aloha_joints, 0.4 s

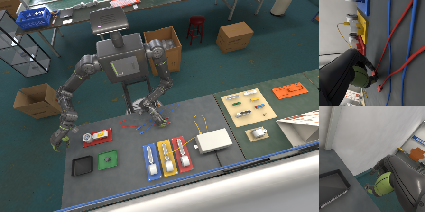R joints 3 57 0 120 5 -89 77, 454 -498 167, 33 -22 -92, 48 -80 36, 16, tips 15 25 124, 15 69 125, 6 43 74, -10 40 66, -22 40 59. L joints 6 11 -44 113 -43 -97 13, 400 174 13, 8 70 -71, -100 10 -1, 5, tips 15 -33 125, 15 -62 127, 6 -44 75, -10 -40 66, -21 -39 59. Torso joints 434. Base. Camera 822 94 1043, -49 5 -87, 24 97 -7
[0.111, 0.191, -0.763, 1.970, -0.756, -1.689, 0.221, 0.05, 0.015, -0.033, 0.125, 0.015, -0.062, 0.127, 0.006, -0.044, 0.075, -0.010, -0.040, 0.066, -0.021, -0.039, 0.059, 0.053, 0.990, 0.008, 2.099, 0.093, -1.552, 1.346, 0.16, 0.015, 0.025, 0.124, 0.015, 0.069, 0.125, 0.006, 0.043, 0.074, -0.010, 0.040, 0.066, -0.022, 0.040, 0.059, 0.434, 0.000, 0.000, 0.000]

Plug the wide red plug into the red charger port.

[0.103, 0.195, -0.760, 1.953, -0.747, -1.676, 0.234, 0.00, 0.015, -0.035, 0.124, 0.016, -0.055, 0.125, 0.006, -0.044, 0.072, -0.010, -0.040, 0.064, -0.021, -0.039, 0.058, 0.058, 0.990, 0.005, 2.099, 0.093, -1.554, 1.345, 0.16, 0.015, 0.025, 0.124, 0.015, 0.068, 0.125, 0.006, 0.043, 0.074, -0.010, 0.040, 0.066, -0.021, 0.040, 0.059, 0.433, 0.000, 0.000, 0.000]
